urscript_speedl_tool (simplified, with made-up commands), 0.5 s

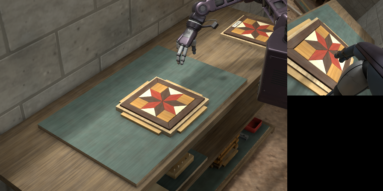R 171 931 1520, 0 100 0, -63 0 -77, 81, tips 13 -10 103, 20 89 104, 6 90 105, -8 34 56, -18 33 50. Base. Camera 1924, -1 60 80, 100 1 0

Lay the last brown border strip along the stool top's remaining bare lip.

speedl(in_tool([-0.001, -0.015, -0.012, 0.00, 0.00, 0.00]), a=5)
rq_move(0)
set_thumb([0.000, 0.000, 0.000])
set_index([0.000, 0.000, 0.000])
set_middle([0.000, 0.000, 0.000])
set_ring([0.000, 0.000, 0.000])
set_little([0.000, 0.000, 0.000])
set_base([0.000, 0.000, 0.000])
